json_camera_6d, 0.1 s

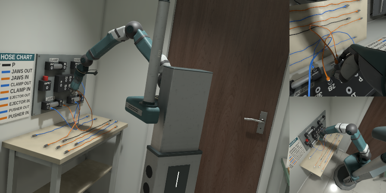R -456 -37 1860, -41 41 81, -31 78 -54, 0, tips 18 33 106, 18 58 108, 6 37 72. Base. Camera 602, 15 -97 -18
{"arm": {"position": [-0.456, -0.037, 1.860], "rotation": [0.858, 0.474, 0.199, -0.305, 0.781, -0.545], "gripper": 0.000, "thumb": [0.018, 0.033, 0.106], "index": [0.018, 0.058, 0.108], "middle": [0.006, 0.037, 0.072]}, "base": [0.000, 0.000, 0.000]}

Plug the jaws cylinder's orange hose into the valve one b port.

{"arm": {"position": [-0.467, -0.038, 1.866], "rotation": [0.863, 0.465, 0.195, -0.297, 0.782, -0.548], "gripper": 0.000, "thumb": [0.018, 0.038, 0.104], "index": [0.019, 0.052, 0.105], "middle": [0.006, 0.037, 0.072]}, "base": [0.000, 0.000, 0.000]}
